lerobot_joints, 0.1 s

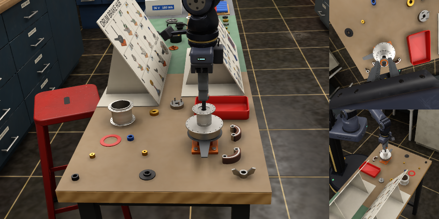R joints 35 34 84 0 62 -15, 437 -268 146, 1 -1 -100, -34 -94 1, 24. Torso joints 518. Camera 682 545 573, -16 -86 -48, -97 22 -7
{"j1.pos": 35.4, "j2.pos": 33.5, "j3.pos": 84.2, "j4.pos": -0.2, "j5.pos": 61.6, "j6.pos": -15.1, "grip.pos": 22, "t1.pos": 517.9}

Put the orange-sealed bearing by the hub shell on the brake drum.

{"j1.pos": 35.4, "j2.pos": 35.6, "j3.pos": 85.5, "j4.pos": -0.2, "j5.pos": 58.2, "j6.pos": -15.1, "grip.pos": 0, "t1.pos": 517.9}
